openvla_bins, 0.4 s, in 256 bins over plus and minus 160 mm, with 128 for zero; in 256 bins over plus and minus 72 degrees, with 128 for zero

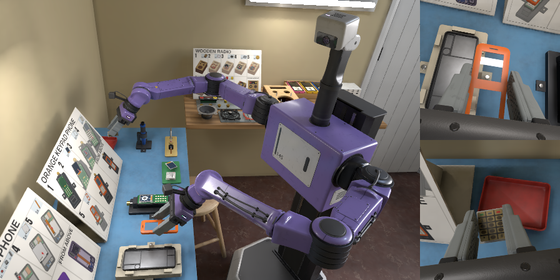R -418 -42 1316, -66 72 23, -33 -55 77, 33. L -154 252 935, -73 61 33, -10 -57 82, 47. Base. Camera 848, 7 -83 -56

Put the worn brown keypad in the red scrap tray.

92 133 165 128 126 127 83 128 128 128 128 128 128 103 128 128 128
